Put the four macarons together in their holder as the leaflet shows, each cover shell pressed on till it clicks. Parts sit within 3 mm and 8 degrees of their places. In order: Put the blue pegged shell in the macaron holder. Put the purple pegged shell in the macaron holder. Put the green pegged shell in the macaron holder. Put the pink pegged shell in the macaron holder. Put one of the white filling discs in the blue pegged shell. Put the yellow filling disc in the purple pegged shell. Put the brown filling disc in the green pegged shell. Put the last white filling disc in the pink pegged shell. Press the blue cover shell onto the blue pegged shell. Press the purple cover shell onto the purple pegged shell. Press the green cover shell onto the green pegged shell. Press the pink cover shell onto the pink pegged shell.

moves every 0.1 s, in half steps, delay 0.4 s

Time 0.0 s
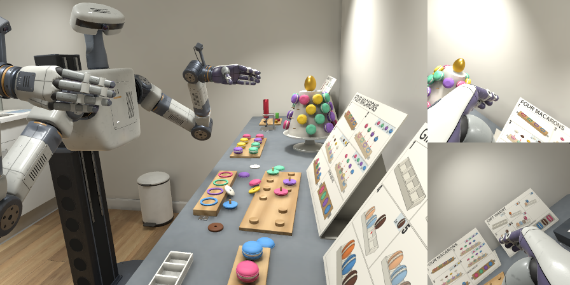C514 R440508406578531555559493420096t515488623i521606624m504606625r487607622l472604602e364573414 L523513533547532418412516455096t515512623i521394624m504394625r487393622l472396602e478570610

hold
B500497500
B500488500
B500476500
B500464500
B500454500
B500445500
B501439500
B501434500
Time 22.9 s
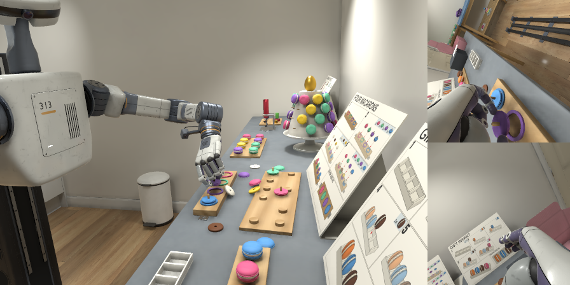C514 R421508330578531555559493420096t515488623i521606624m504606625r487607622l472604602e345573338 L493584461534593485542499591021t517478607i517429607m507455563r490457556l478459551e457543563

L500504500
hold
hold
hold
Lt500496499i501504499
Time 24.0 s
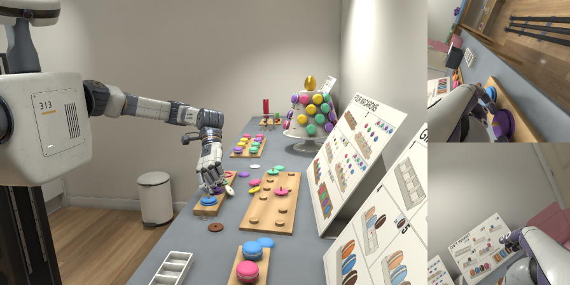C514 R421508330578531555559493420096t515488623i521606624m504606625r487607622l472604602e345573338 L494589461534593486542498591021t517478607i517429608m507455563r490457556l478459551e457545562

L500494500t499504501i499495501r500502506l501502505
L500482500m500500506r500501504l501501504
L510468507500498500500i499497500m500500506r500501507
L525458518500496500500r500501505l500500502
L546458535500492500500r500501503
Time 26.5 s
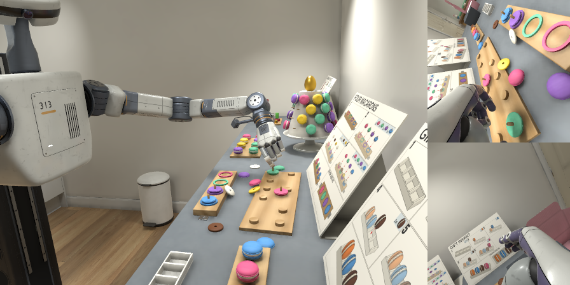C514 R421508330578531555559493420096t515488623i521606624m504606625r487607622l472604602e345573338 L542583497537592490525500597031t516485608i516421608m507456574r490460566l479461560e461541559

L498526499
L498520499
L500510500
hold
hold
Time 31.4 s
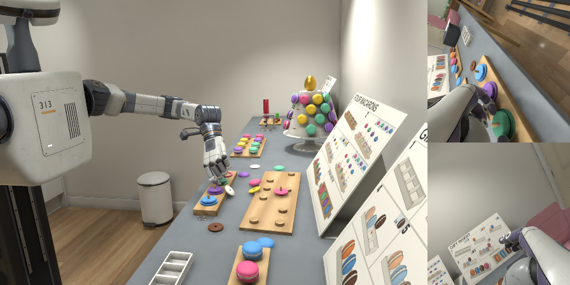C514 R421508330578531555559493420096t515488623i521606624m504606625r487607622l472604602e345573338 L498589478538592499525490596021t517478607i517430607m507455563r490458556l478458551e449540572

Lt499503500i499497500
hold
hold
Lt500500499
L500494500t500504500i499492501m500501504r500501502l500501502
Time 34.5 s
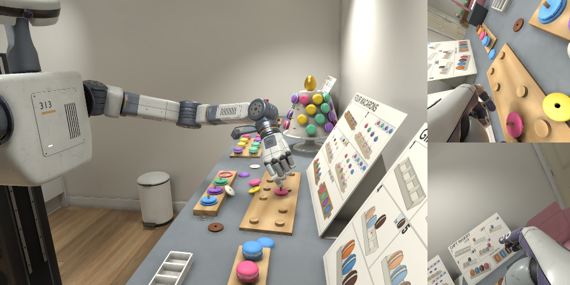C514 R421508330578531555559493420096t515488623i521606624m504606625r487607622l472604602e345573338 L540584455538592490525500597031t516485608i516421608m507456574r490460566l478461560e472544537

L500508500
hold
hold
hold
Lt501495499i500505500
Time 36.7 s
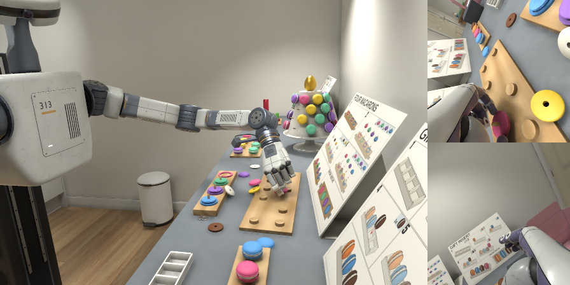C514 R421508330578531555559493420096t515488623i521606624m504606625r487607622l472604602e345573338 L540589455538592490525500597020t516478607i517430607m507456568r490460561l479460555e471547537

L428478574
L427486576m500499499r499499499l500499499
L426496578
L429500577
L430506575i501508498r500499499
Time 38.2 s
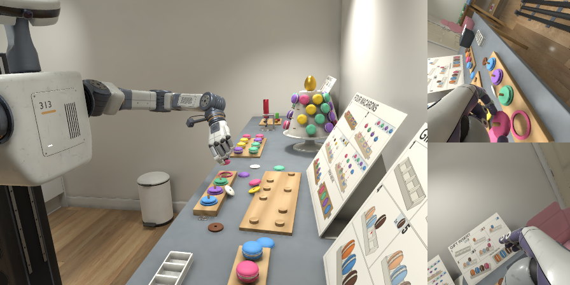C514 R421508330578531555559493420096t515488623i521606624m504606625r487607622l472604602e345573338 L502579496538592490525500597021t517478607i517430608m507455562r490457556l478458551e437533582

L504538495510500507500
L504536497510500507500e520506485
L499528497506500505500e513504491
L500518500
L500512500
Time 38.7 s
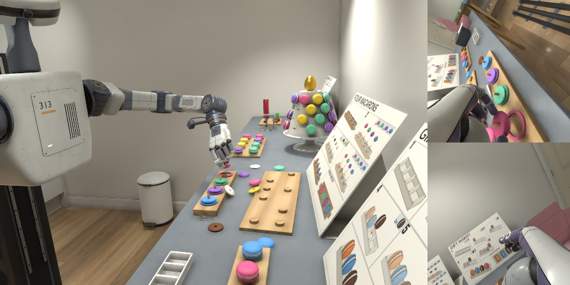C514 R421508330578531555559493420096t515488623i521606624m504606625r487607622l472604602e345573338 L502582496536593493525498597021t517478607i517430608m507455562r490457556l478458551e439535581

L500508500
hold
hold
hold
Lt500496498i500504499
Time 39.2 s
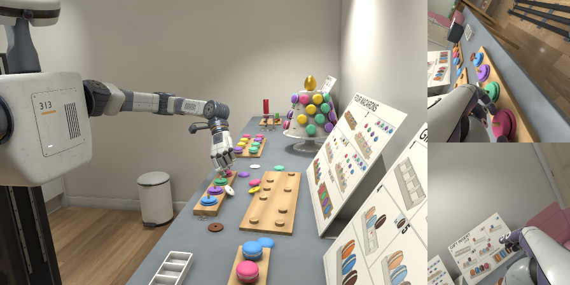C514 R421508330578531555559493420096t515488623i521606624m504606625r487607622l472604602e345573338 L502589495533594497525495597021t516478607i517430608m507455562r490457556l478458551e441536579

L500498500t500501500i500501500
Lt500502500i500498500
Lt500503500i500497500
hold
Lt500501500m500501503r500501502l500501502
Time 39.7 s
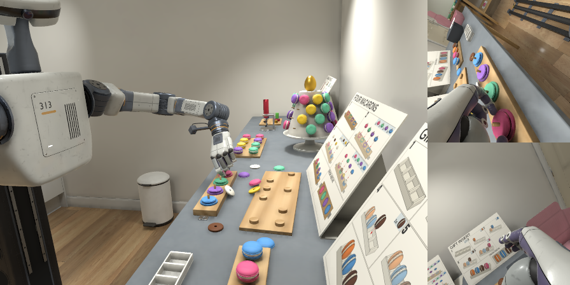C514 R421508330578531555559493420096t515488623i521606624m504606625r487607622l472604602e345573338 L502589495533594497525495597021t516478607i517429608m507455562r490457556l478458551e441536579

Lt500499500m500501506r500501503l501502503
L500494500t500504500i499495500m500500507r500502507l501502505
L500482500m500500506l500500504
L502470492502500505500m500500505r500500504l500500502
L503464475503500517500m500501504r500500502l500500502
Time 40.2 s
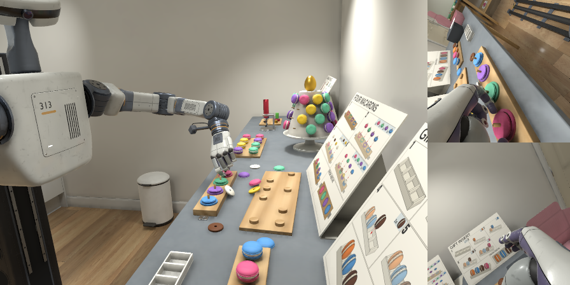C514 R421508330578531555559493420096t515488623i521606624m504606625r487607622l472604602e345574338 L502589495533594497525495597025t516481607i517426608m507456564r490458557l478459552e441536579

L506466459505500527500r500500502
L507474448506500534500r500500502l500500502
L506484443507498536500r500500502l501500501
L506492439506498538500l501500501
L506496439507498536500
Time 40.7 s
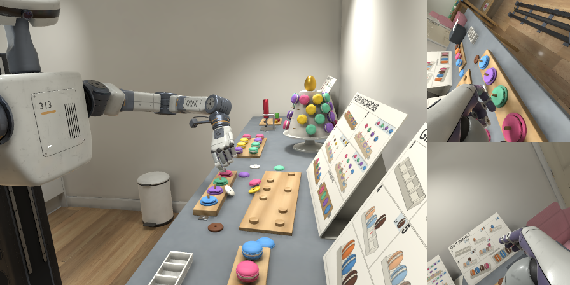C514 R421508330578531555559493420096t515488623i521606624m504606625r487607622l472604602e345573338 L502583493526596498525495597031t516485607i516422608m507457573r490460564l478460557e444536578

L506500439507498536500
L507504442507498536500
L506508439505500537500
L506514443505500536500e542506420
L506520450506500534500
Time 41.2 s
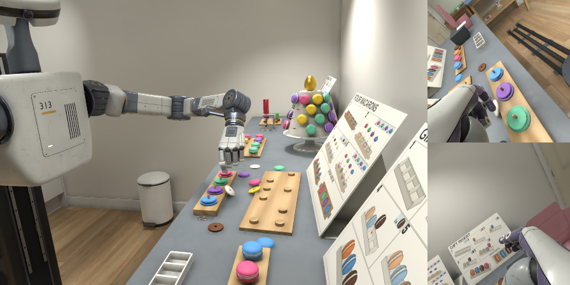C514 R421508330578531555559493420096t515488623i521606624m504606625r487607622l472604602e345573338 L503580479496600504525497597031t516485607i516422608m507457574r490460566l479460559e459540561

L503518464505498527500
L500512480
hold
hold
L499514502500500500500
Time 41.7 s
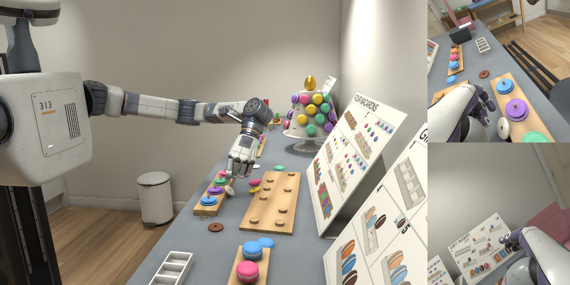C514 R421508330578531555559493420096t515488623i521606624m504606625r487607622l472604602e345573338 L503583466466594509525500597031t516485607i516422608m507457574r490460566l479460559e470542542

L499530502502500501500
L500540500
L500536500
L500528500
L499520502
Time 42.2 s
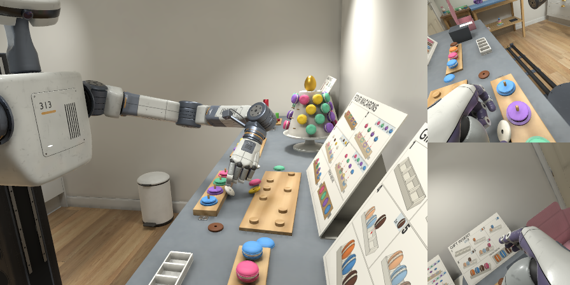C514 R421508330578531555559493420096t515488623i521606624m504606625r487607622l472604602e345573338 L503584464463592509525500597031t516485607i516422608m507457574r490460566l479460559e472544538

L500512500
hold
hold
hold
Lt500495499i500505500
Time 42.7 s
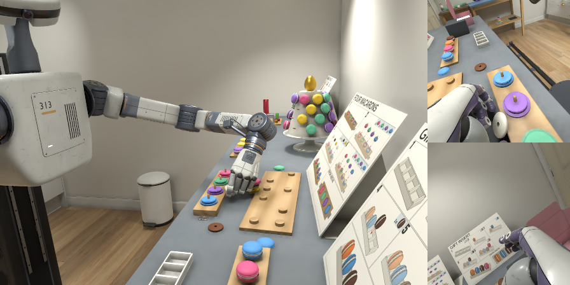C514 R421508330578531555559493420096t515488623i521606624m504606625r487607622l472604602e345573338 L503592464462592510525500597031t516485607i516422608m507457574r490460566l479460559e471547537

hold
Li501505500
Lt501496500i501505500
Li501505500
Li500505500
Lt500502500i500501499
Lt499499499i500503498m500500499r500500499l500500499
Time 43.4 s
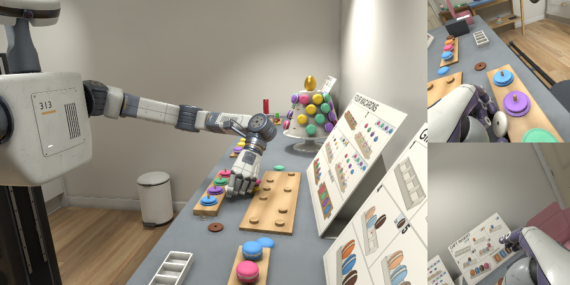C514 R421508330578531555559493420096t515488623i521606624m504606625r487607622l472604602e345573338 L503593464462592510525500597024t516481606i516427608m507457574r490460566l479460559e471547537

Lt500496499i501505498m500500497r500500497l500500497
Lt500494499
L500496500i501506499m500500497r500500497l501500498
L500490500t501494498i501507498m500500497r500500497l501499498
L496478498498502495500t501493498m500500497l501499498
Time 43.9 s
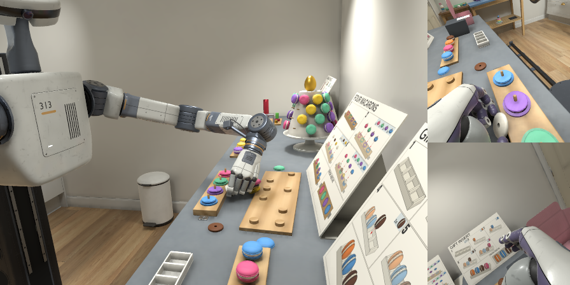C514 R421508330578531555559493420096t515488623i521606624m504606625r487607622l472604602e345573338 L503593464462592510525500597021t517480607i517431608m507457574r490460566l479460559e471547537

L495464497495506487500m500500497r500500497l500500498
L490458493491508476500t500494498m500500497l500500498
L484458486488510470500m500500497r500499497l500500498e490482535
L481462480485510466500e489482537
L477466474484512464500t500494497m500499498r500499498l500499498e488486534
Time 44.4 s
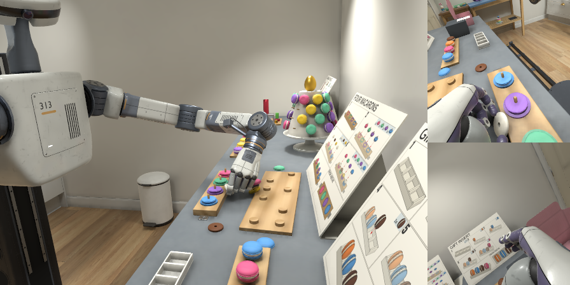C514 R421508330578531555559493420096t515488623i521606624m504606625r487607622l472604602e345574338 L503591464463592510525500597018t517478607i517431608m507457569r490460561l479460555e471546537

L476474471484512464500e486498529
L472478469486510465500
L471484467486510465500m500499499r499499499
L471488467486510465500
L472494465486512465500
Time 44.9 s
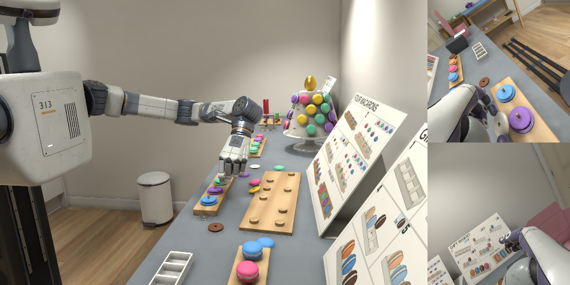C514 R421508330578531555559493420096t515488623i521606624m504606625r487607622l472604602e345574338 L500581460488599502533502594019t517477607i517431608m507456564r490459557l479459552e469543545

L470496464486512465500
L470502464485512466500
L471508467486510469500
L479512475489508475500
L489506486
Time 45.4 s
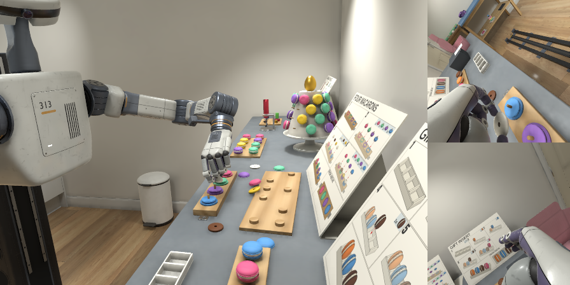C514 R421508330578531555559493420096t515488623i521606624m504606625r487607622l472604602e345573338 L494578452518598490542502591019t517477607i517431608m507455563r490458556l478459551e466543550

hold
hold
L498508499498500499500
L497518496499500497500
L497524496502500496500
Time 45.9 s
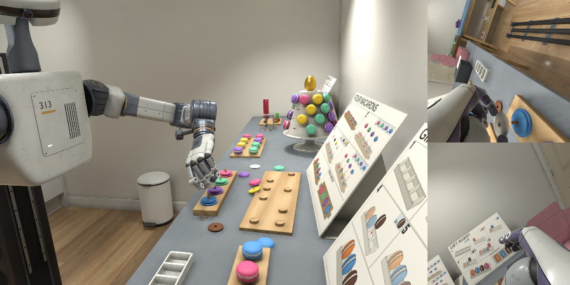C514 R421508330578531555559493420096t515488623i521606624m504606625r487607622l472604602e345573338 L489579445538590479549500587019t517477607i517431608m507455563r490458556l478459551e464546552

L499524497503500495500
L498522499
L498518499
L500516500
L502516501
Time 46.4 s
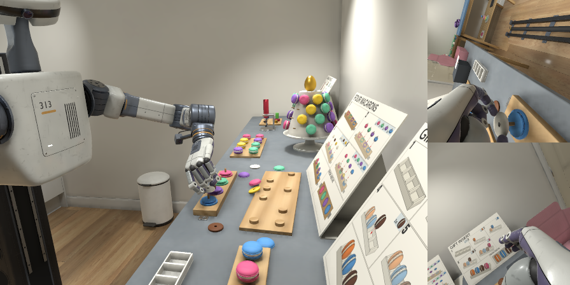C514 R421508330578531555559493420096t515488623i521606624m504606625r487607622l472604602e345573338 L489582444540589479549499587019t517477607i517431608m507455563r490458556l478459551e463548552

L500514500
L500512500
hold
hold
hold
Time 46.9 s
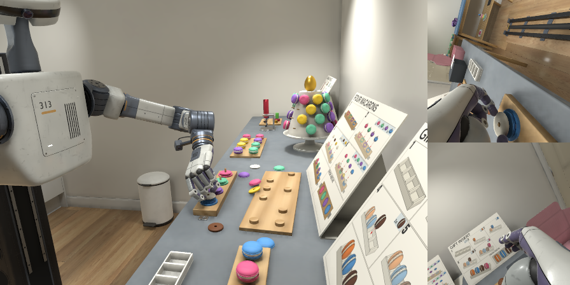C514 R421508330578531555559493420096t515488623i521606624m504606625r487607622l472604602e345573338 L489586444541589479549498587019t517477607i517431608m507455563r490458556l478459551e463550552

L500500500502500501500t500495498i501506499r500499500
Lt500498499i500502499
Lt500501500i500499500r500501500
Lt500504500i500497499r500501500
Li500497500
Lt500501500i500497500m500500501r500500501l500500501
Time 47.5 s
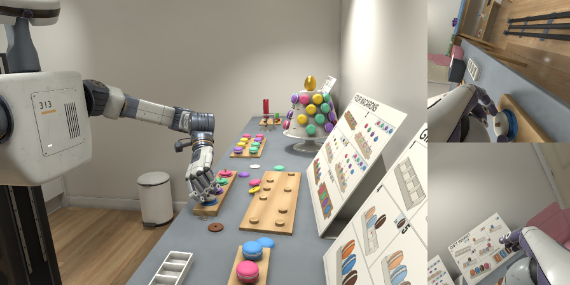C514 R421508330578531555559493420096t515488623i521606624m504606625r487607622l472604602e345573338 L489587444541589479549498587019t517477607i517431608m507455563r490458556l478459551e462550551

Lm500501505r500500503l500500503
L500492500t499505501i499493501m500500506r500501503l500501503
L500482500t499505501m500500506r500501507l501502505e505486503
L512470508i499496500m500500505l500501503
L529464518502500496500m500501505l500500503
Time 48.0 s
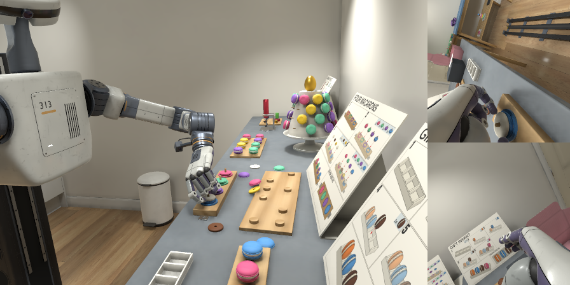C514 R421508330578531555559493420096t515488623i521606624m504606625r487607622l472604602e345573338 L489587444541589480549497587024t517481607i517428608m507455563r490458556l478459551e463550551

L553468533503502495500r500500502l500500502
L573478547503502495500
L582492556503502495500r500500501
L586502558503502495500l501500501
L586510558503502493500
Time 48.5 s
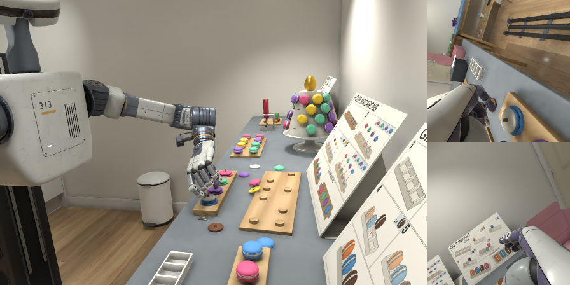C514 R421508330578531555559493420096t515488623i521606624m504606625r487607622l472604602e345573338 L491582445541589480549497587031t516485608i516421608m507456573r490460564l478460557e464547552

L581516553503502493500
L567522545l500501501
L553526533504500495500
L533522520504500495500
L514512509
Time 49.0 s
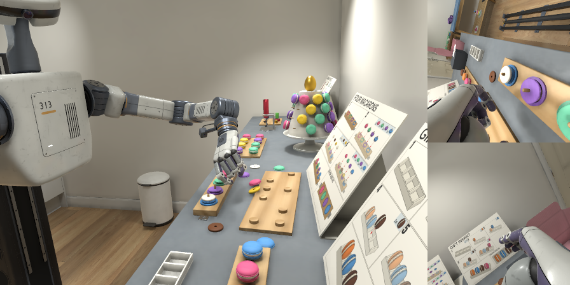C514 R421508330578531555559493420096t515488623i521606624m504606625r487607622l472604602e345573338 L509580457545587481551493586031t516485608i516421608m507456574r490460566l479460559e462544555

hold
hold
hold
L500514500
L501526498501500503500
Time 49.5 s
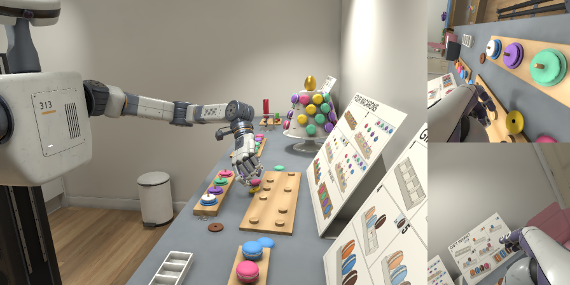C514 R421508330578531555559493420096t515488623i521606624m504606625r487607622l472604602e345573338 L522585465548586483551488585031t516485608i516421608m507456574r490460566l478461560e463545555

L501534498500502504500
L503532499
L500528500e499506497
L500520500
hold
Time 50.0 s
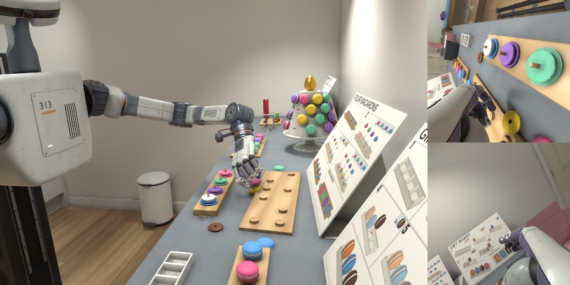C514 R421508330578531555559493420096t515488623i521606624m504606625r487607622l472604602e345573338 L522588465548586483551488585031t516485608i516421608m507456574r490460566l478461560e462546554

L500504500
L500504500502500501500
hold
hold
Lt501496499i501505500
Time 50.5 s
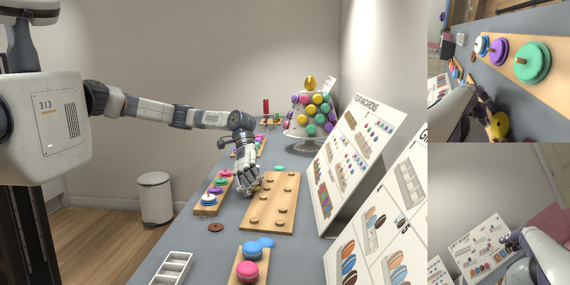C514 R421508330578531555559493420096t515488623i521606624m504606625r487607622l472604602e345573338 L522593465547587483552489585031t516485608i516421608m507456574r490460566l478461560e462548554

hold
Lt501496499
Lt501495500i500506500
hold
Li501506500
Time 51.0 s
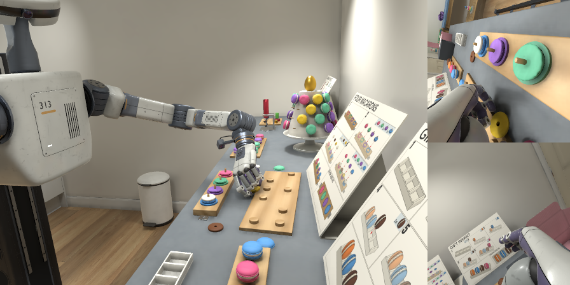C514 R421508330578531555559493420096t515488623i521606624m504606625r487607622l472604602e345573338 L522593466547587484552488585030t515484607i516423608m507456574r490460566l478461560e462548553

Lt500502500i500501499
Lt500499499i501503498m500500499r500500499l500499499
Lt500496499i501505498m500500497r500500497l501500497
Lt500494499i501505498l501499497
L500496500m500500497r500500497
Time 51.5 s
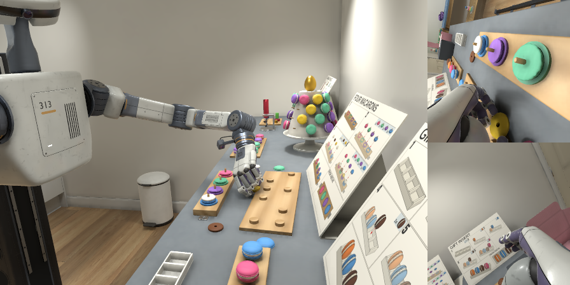C514 R421508330578531555559493420096t515488623i521606624m504606625r487607622l472604602e345573338 L522593465547587483552488585021t516479607i517430609m507456574r490460566l478461560e462548553

L500488500t501494498i501507498m500500497r500500497l501500498
L498474499500498504500m500500497l500500498
L493454497503498512500m500500497r500500497l500500498
L478442496506498520500
L458438491506498525500m500500497r500499497l500499498
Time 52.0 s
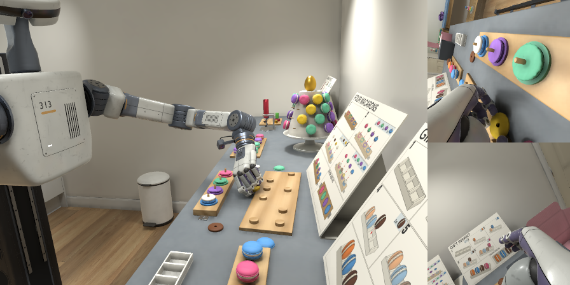C514 R421508330578531555559493420096t515488623i521606624m504606625r487607622l472604602e345573338 L522593465547587483552488585019t516478607i517431607m507456571r490460563l479460557e462548553

L438448491506496525500
L427460490506496525500m500500497r500499498l500499498e503476508
L421474490506496525500
L417486488506496525500
L423498490506498525500m500499499r500499499l500499499
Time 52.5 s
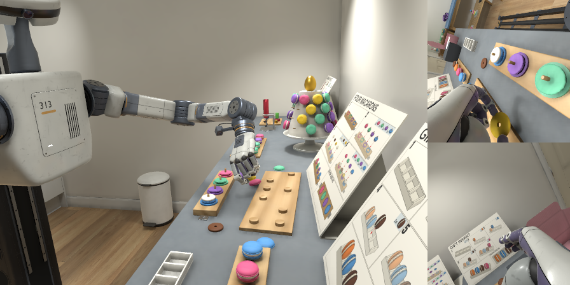C514 R421508330578531555559493420096t515488623i521606624m504606625r487607622l472604602e345573338 L519584465539591486552491585019t517478607i517432607m507456567r490460559l479460554e465543552

L440510492506498525500
L461512493504498520500
L482508496
hold
hold
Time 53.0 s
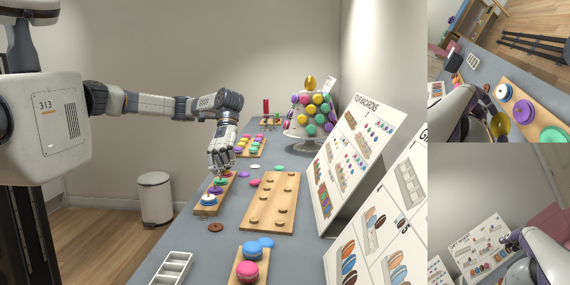C514 R421508330578531555559493420096t515488623i521606624m504606625r487607622l472604602e345573338 L498577462518598492550498587019t517478607i517431607m507456563r490458557l478459552e464540554

hold
L501512498507500499500
L501522498513500495500
L500528496517500492500
L499526497516500490500
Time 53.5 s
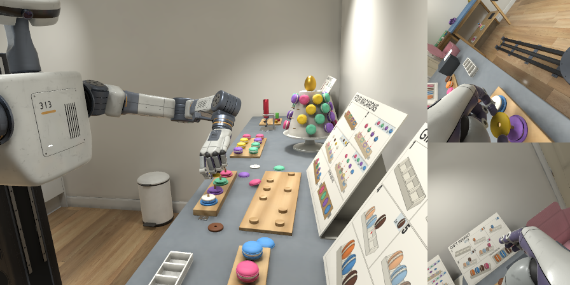C514 R421508330578531555559493420096t515488623i521606624m504606625r487607622l472604602e345573338 L493579462510599494549500587019t517478607i517431607m507455563r490458556l478458551e464541554

L499520497511500494500
L498516499
L500514500
L500516500
L500516500t499494497i501507499r499499499
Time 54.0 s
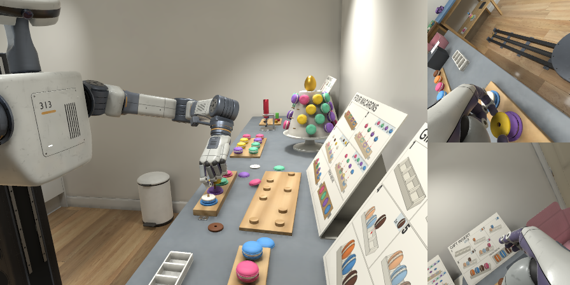C514 R421508330578531555559493420096t515488623i521606624m504606625r487607622l472604602e345573338 L493584462515599505549488586019t517478607i517431607m507455563r490458556l478458551e466541551

L500514500
hold
hold
hold
Lt500495498i501506499
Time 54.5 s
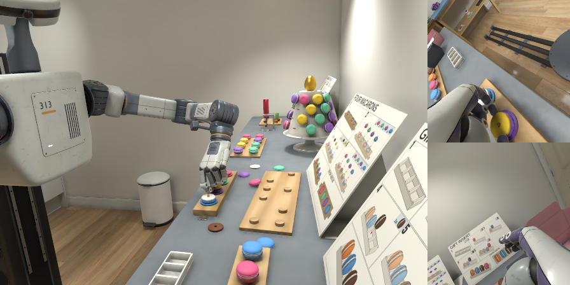C514 R421508330578531555559493420096t515488623i521606624m504606625r487607622l472604602e345573338 L493587462515599506549487586019t517477607i517431608m507455563r490457556l478458551e466543551

L499502502t500498499i500503500
Lt500501500i500499500
Lt500503500i500497500
L502502501
hold
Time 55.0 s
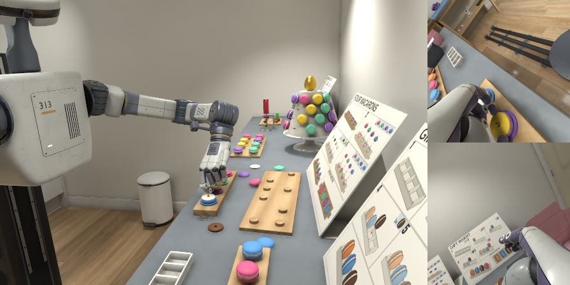C514 R421508330578531555559493420096t515488623i521606624m504606625r487607622l472604602e345573338 L493588461515599506549488586019t517477607i518431608m507455563r490457556l478458551e466543551

Lt499500499i499498500m500501504r500501502l500501501
L500492500t499505501i499493501m500501506r500502506l501502505
L498482499t499505501i499493501m500500506r500500505l500501503
L500470487497502496500i499495500m500500506r500501503l501501505
L500464467492504494500m500500505r500500502l501501504
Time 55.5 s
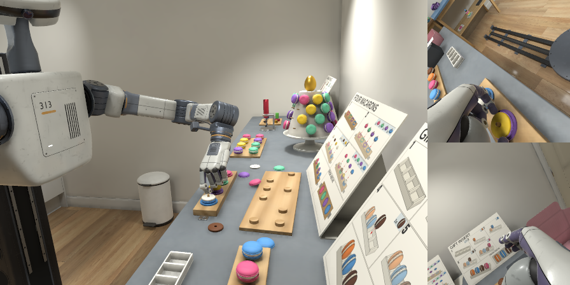C514 R421508330578531555559493420096t515488623i521606624m504606625r487607622l472604602e345573338 L493588462515599506549487586023t517480607i517428608m507455563r490457556l478458551e466543551

L500466443488508492500r500500502e519492469
L500478425488508492500m500500502r500500502e523498456
L499492416488508492500r500500502l500500501e524506443
L499500411488508492500r500500502e521514441
L499506411486508491500r500500502e518514442
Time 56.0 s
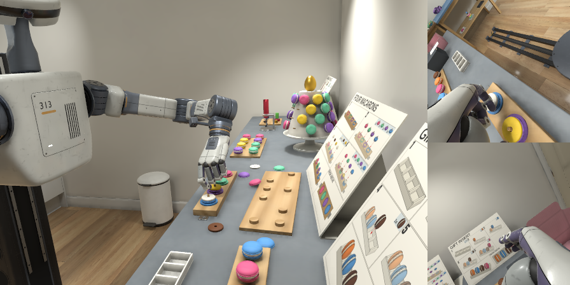C514 R421508330578531555559493420096t515488623i521606624m504606625r487607622l472604602e345573338 L493582458517598502550489586031t516485608i516421608m507456573r490459562l479461558e467542549

L499510413486510491500
L499516413486510491500r500501501
L500522414486508491500
L500526425486508491500
L500528443486508491500
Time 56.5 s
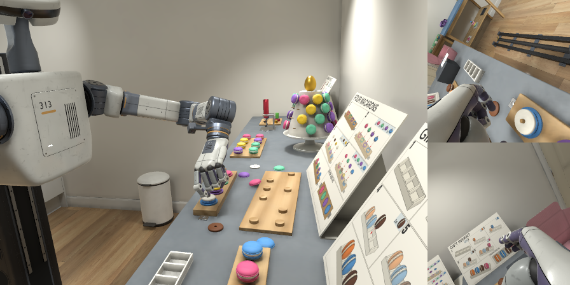C514 R421508330578531555559493420096t515488623i521606624m504606625r487607622l472604602e345573338 L493581437523597491556494583031t516485608i516421608m507456574r490459565l478461559e472543536

L499522464490506493500
L500512485493504497500
hold
L500500500
hold
